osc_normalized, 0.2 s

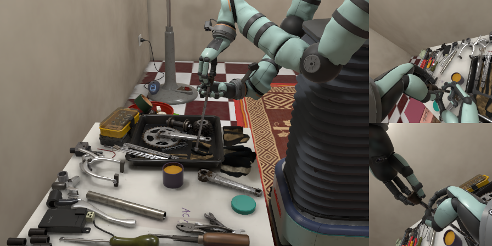R 492 80 604, 37 93 0, 93 -37 0, 0, tips 15 30 90, 18 44 91, 5 38 53. L 485 71 649, 0 0 -100, -50 -87 0, 18, tips 13 -24 104, 18 -55 105, 3 -54 105. Camera 483 937 969, 7 -88 -46, -100 -8 0

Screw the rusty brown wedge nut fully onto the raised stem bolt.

[0.000, 0.000, 0.000, 0.000, 0.000, 0.000, 0.99, 0.000, 0.000, 0.000, 0.000, 0.000, 0.000, 0.000, 0.000, 0.000, 0.000, 0.000, 0.000, 0.000, 0.000, 0.000, 0.66, -0.005, 0.021, 0.003, 0.000, 0.020, 0.000, 0.000, -0.009, 0.001]
